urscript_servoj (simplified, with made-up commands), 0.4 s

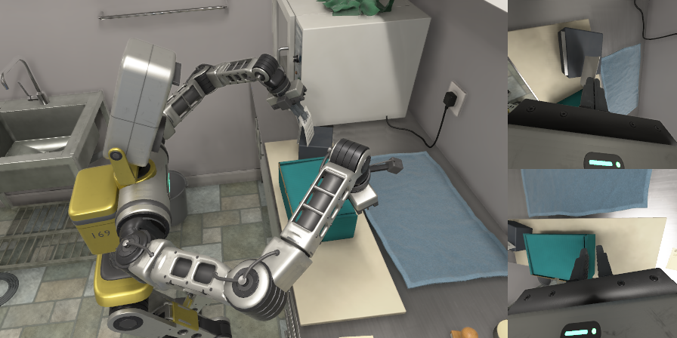R joints 111 42 -83 78 -78 90 33, 545 -205 1118, 31 25 -92, 14 -97 -21, 16. L joints 105 45 -76 97 -100 89 109, 542 200 1104, 54 -6 -84, 71 -51 49, 0. Torso joints 349. Base. Camera 225 -728 1746, 12 74 -66, 98 -21 -6
right: servoj([1.9432, 0.7408, -1.4507, 1.3689, -1.3653, 1.5789, 0.5787])
right: rq_move(218)
left: servoj([1.8280, 0.7901, -1.3302, 1.6892, -1.7486, 1.5613, 1.9057])
left: rq_move(255)
set_torso([0.349])
set_base([0.000, 0.000, 0.0000])

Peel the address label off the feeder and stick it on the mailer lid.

left: servoj([1.8411, 0.6739, -1.2691, 1.6301, -1.6400, 1.5411, 1.7040])
left: rq_move(254)
